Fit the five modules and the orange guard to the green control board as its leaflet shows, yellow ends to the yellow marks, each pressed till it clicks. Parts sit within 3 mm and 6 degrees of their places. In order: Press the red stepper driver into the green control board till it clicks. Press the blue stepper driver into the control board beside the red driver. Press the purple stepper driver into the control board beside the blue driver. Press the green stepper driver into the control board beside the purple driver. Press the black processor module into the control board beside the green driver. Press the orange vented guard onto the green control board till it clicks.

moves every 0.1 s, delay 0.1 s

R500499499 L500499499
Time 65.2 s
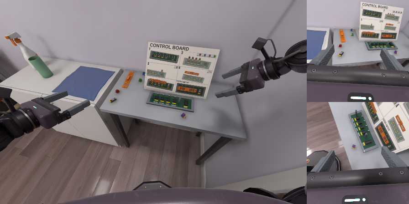C550 R567576338446576535550496586110e556482275 L432575322545531584589492455110e399602208

R500498499 L500497499
R500493499e501494501 L501493499e499493501
R501486499e501487502 L501487499e501486500
R501480498e501481502 L500480498e500481500
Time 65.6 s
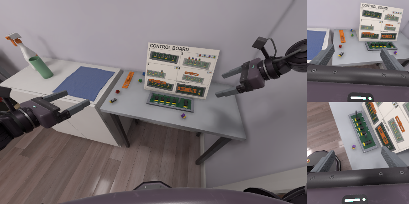C550 R567576338446576535550496586110e556482275 L432575322545531584589492455110e399603208

R501476498e500479500 L500476498e497478502
R500473499e500478498 L501473499e495477504
R500476499e500479500 L501476499e497478503
R500478499e500480501 L500477499e498478501
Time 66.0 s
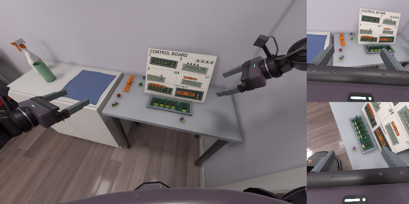C550 R567574338446576535550496586110e556482274 L432574322545531584589492455110e398603209

R501479499e501480501 L500478499e499479501
R501479499e501480501 L501479499e499479501
R501480499e501481501 L501480498e500480500
R500480499e500481501 L501480498e500480500
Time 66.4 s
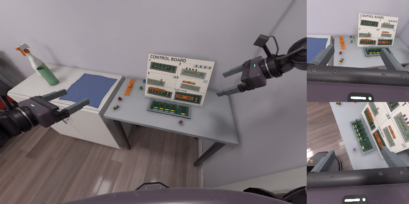C550 R567574338446576535550496586110e556481274 L432574322545531584589492455110e398602209

R500481499e500481502 L501480499e500480500
R500481499e501481502 L500480499e500479500
R501480498e501480501 L500479499e500479501
R501478498e500480501 L501478499e499479501
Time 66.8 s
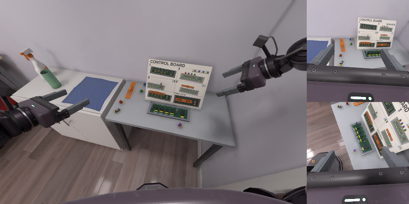C550 R567575338446576535550496586110e556482274 L432574322545531584589492455110e398603209

R501480499e501481502 L501481498e501480500
R500486499e502483505 L500486498e504483497
R500493499e501490504 L500492499e503490498
hold
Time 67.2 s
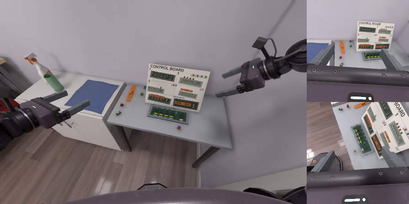C550 R567576338446576535550496586110e556482275 L432576322545531584589492455110e399603208

hold
hold
hold
L501499498
B503501498
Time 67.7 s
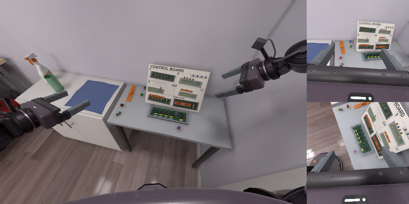C550 R567576338446576535550496586110e556482275 L432576322545531584589492455110e400602208

B510504493
B519507486
B528510479
R499501503 B536513473
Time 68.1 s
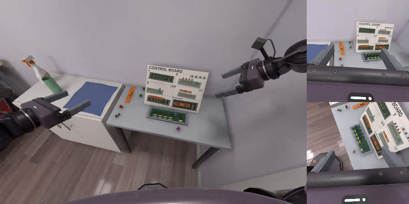C549 R567576339446576536550495586110e556482277 L432575322545530584589492455110e399603210

B543516468
B548517465
B550517463
B550517462
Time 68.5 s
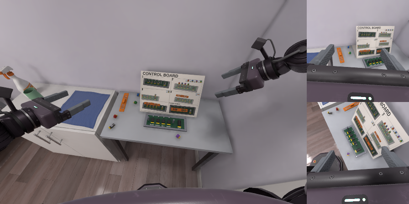C550 R567576338446576535550496586110e557482276 L432576322545531584589492455110e399602209

B549517463
B546516466
B541514469
B535512474
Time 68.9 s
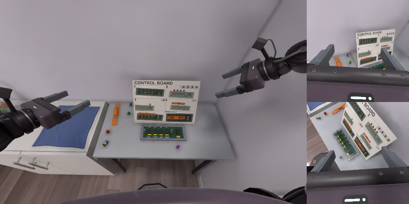C550 R567576338446576535550496586110e557481275 L432576322545531584589492455110e400602207

B527510480
B518507486
B508503493
hold
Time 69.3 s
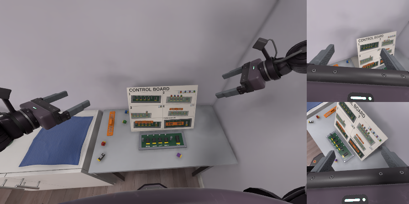C550 R567576337446577535550496586110e557481273 L432576321545531584589492455110e400602206

hold
hold
hold
hold
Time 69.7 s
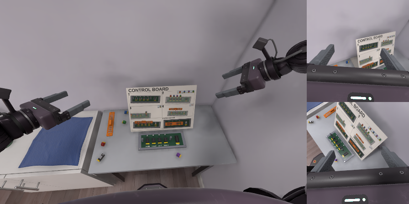C549 R567576338446576536550495586110e556482276 L432575322545531584589492455110e399603209

hold
hold
hold
hold
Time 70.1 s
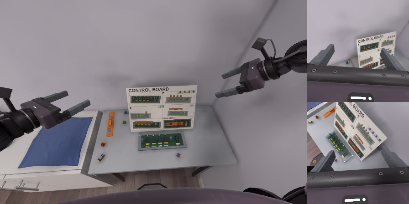C550 R567576338446576535550496586110e556481275 L432576322545531584589492455110e400602207

L498501507499496497460
L495505518497492493460
L492510527495488488460
L489517533493484485500
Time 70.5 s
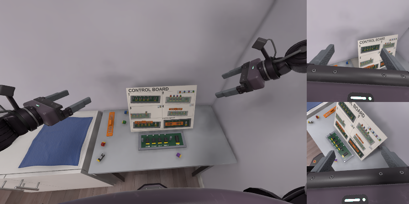C550 R567576338446576535550496586110e556482275 L430577327540530586591484463110e399603211

L489527536490480484460
L490536536487478483460
L492545532484476483460e510512524
L495552525483476485467e515514523
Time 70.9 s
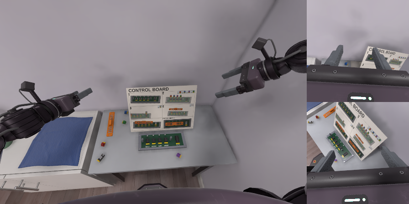C550 R567576338446576535550496586110e556481275 L425591344522538590590457496054e402607220

L499557516482476488500e518514519
L501559507481476491500e518513515
L502560498481477494500e515509511
L503560490481477497500
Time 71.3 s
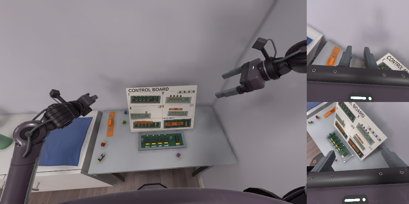C550 R567576338446576535550496586110e556481275 L424617350499560580575448541029e409612226

L502557482481477499500
L501555475481477502500
L500552468482477505500
L497547462483477507500
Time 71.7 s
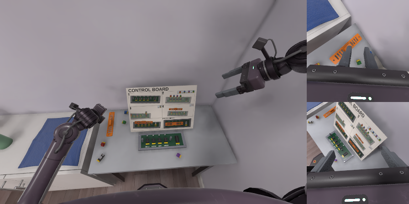C550 R567576338446576535550496586110e556481275 L425639343478578558557462573029e406611229

L495541456483477510500
L494535453484479513500
L493528459488483512500
L494522469492487510500
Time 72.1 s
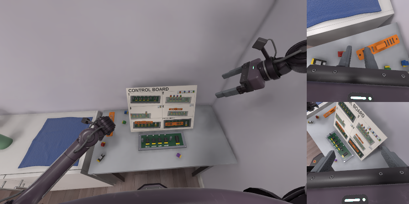C550 R567576338446576535550496586110e556481275 L423658325450583525531490595029e401608236

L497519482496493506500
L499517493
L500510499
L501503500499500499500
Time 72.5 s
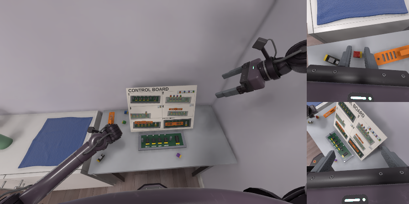C550 R567576338446576535550496586110e556481275 L421667316440579512519500598029e401607239

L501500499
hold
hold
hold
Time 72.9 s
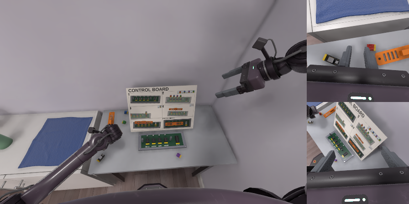C550 R567576338446576535550496586110e556481275 L421668316441580511519500598029e401608238

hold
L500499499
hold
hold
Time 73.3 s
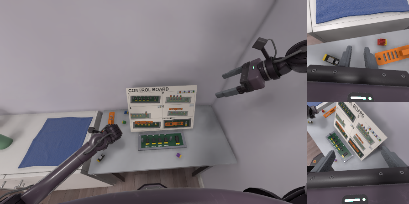C550 R567576338446576535550496586110e556481275 L421668316441580511519500598029e401608238

L496497508501500501500
L493494519501499501500
L490490530500499501500
L487489536500499502500
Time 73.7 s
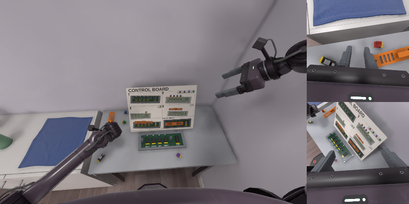C550 R567576338446576535550496586110e556481275 L420667321440579512519500598029e402608241

L488493533
L491498525501499501500
L495506513
L498511503
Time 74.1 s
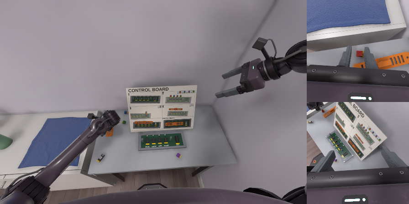C550 R567576338446576535550496586110e556481274 L415665335438578510517500599029e406608251

L500508499
hold
hold
hold
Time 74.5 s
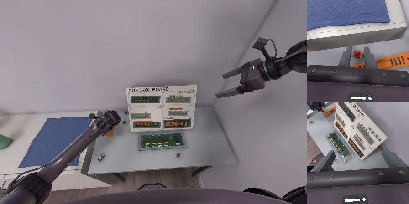C550 R567576338446576535550496586110e556481275 L415668336438577511517500599029e406607252

L499508500
L499515500
L500517499
L500514499500500500471
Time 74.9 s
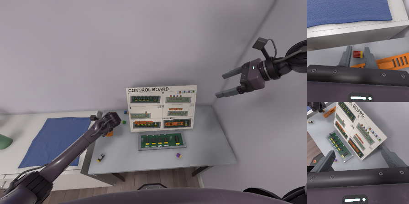C550 R567576338446576535550496586110e556481274 L414673336438577511517500599029e407607253

L501508499
hold
L500499499
hold
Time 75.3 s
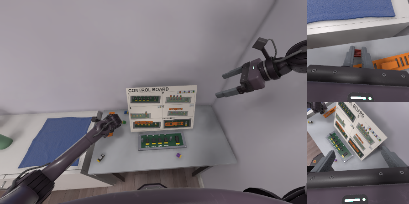C550 R567576338446576535550496586110e556481274 L414676336438577511517500599015e407607254

hold
L500498499
L500487499
L501476499500502500500
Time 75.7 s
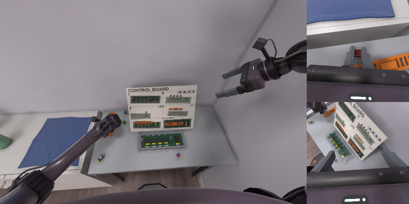C550 R567576338446576535550496586110e556481274 L414673336438577511517500599015e407607253

L508473499500509500500
L515476499500517500500
L520485499500523500500
L522494499500526500500
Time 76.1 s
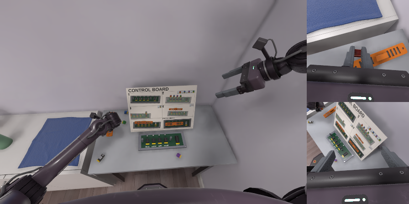C550 R567576338446576535550496586110e556481274 L419664336441578522535500594015e404606250

L524498499500527500500
L525498499500527500500
L525497498500526500500
L525497498500526500500
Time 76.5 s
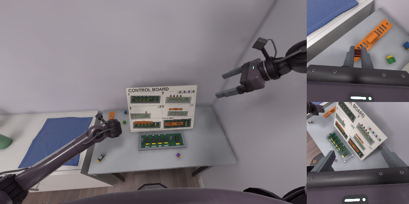C550 R567576338446576535550496586110e556481275 L430663336454577544570500572015e395600250

L526498497500527499500e482476509
L526498497500527499500e484477507
L526498496500527500500e487477508
L526497496500527500500
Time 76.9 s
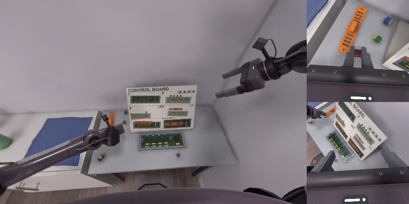C550 R567576338446576535550496586110e556482275 L441662335476577559593500538015e387589253

L526497495500527499500
L527498495500527500500
L527498495500526500500
L526497494500526499500
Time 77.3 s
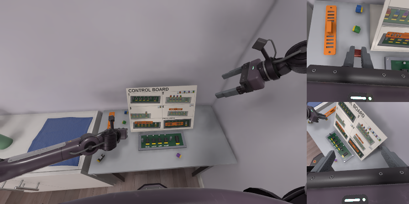C550 R567576338446576535550496586110e556482275 L455662333504577563600501492015e383581256

L526497493500527499500
L527497493500527500500
L526498493500527500500
L526498493500527500500
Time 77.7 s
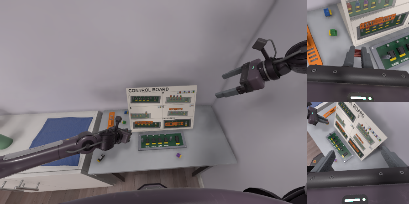C550 R567576338446576535550496586110e556482275 L465661331527578557590500457015e382578256

L526498492499527500500
L525497492499527500500
L525497491500527500500
L525498491500526500500
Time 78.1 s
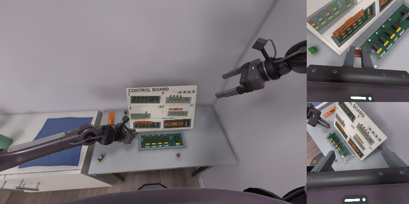C550 R567576338446576535550496586110e556482275 L478660327550578539561500421015e384577262

L524497491500526500500
L524497490500527500500
L523498491500526500500
L521501492499524500500
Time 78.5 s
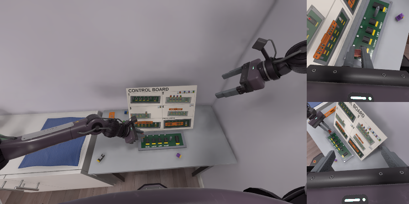C550 R567576338446576535550496586110e556481275 L488659323561578516525501403015e389577271

L515510493499518500500
L508518495500510500500
L503520497501504500500
L500517498
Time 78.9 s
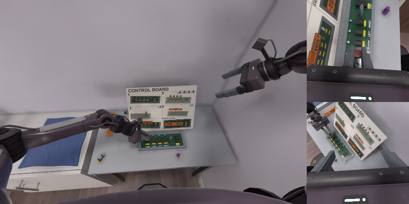C550 R567576337446576535550496586110e556481274 L493665321563578504507500400015e394578276

L500509499
hold
hold
hold
L499502499500500499500
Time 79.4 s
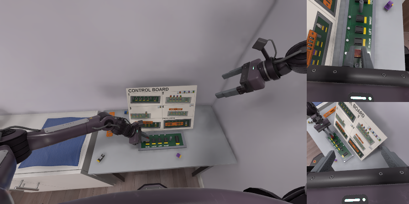C550 R567576337446576535550496586110e556481275 L493669321563578504507500400015e396581277

L499504499
L500506499499500499500
L500506499
L500504499
